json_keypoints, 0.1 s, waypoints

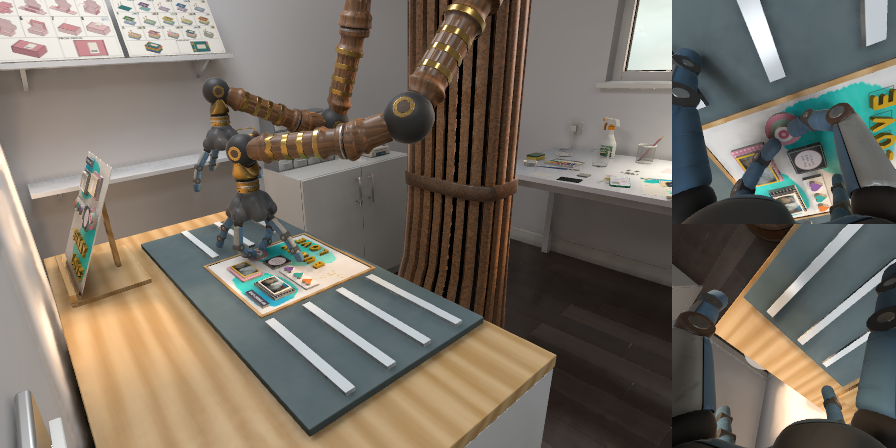R 523 -431 155, 0 0 -100, 100 0 0, 195, tips 0 -110 179, 146 0 158, 0 109 178, -146 0 158. L 606 -103 27, -1 0 -100, -90 -43 1, 19, tips 0 20 162, 134 0 166, 0 -19 163, -134 0 167. Base. Camera 1046 874 505, -55 -75 -36, -79 60 -6
{"right": {"points": [522.4, -430.5, 275.4, 414.9, -431.3, 155.2, 630.3, -430.7, 155.6], "thumb": [0.0, -109.8, 179.3], "index": [145.9, -0.2, 157.8], "middle": [-0.3, 109.5, 178.4], "ring": [-145.6, 0.0, 157.6]}, "left": {"points": [606.6, -103.1, 147.3, 587.9, -111.4, 27.5, 623.3, -94.5, 27.2], "thumb": [0.0, 19.6, 162.5], "index": [134.1, 0.0, 166.2], "middle": [0.0, -19.3, 162.9], "ring": [-134.0, 0.1, 166.7]}, "base": [0.0, 0.0, 0.000]}

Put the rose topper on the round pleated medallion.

{"right": {"points": [520.3, -430.3, 275.6, 414.7, -430.7, 153.7, 630.1, -430.4, 157.5], "thumb": [0.0, -109.7, 179.3], "index": [145.1, -0.2, 158.2], "ring": [-145.7, 0.0, 157.5]}, "left": {"points": [605.2, -102.6, 145.5, 594.6, -108.2, 25.5, 617.5, -97.5, 25.6], "thumb": [0.0, 17.8, 161.5], "index": [133.8, 0.0, 166.5], "middle": [0.0, -17.3, 160.9], "ring": [-134.0, 0.1, 166.6]}, "base": [-0.1, -0.4, 0.000]}
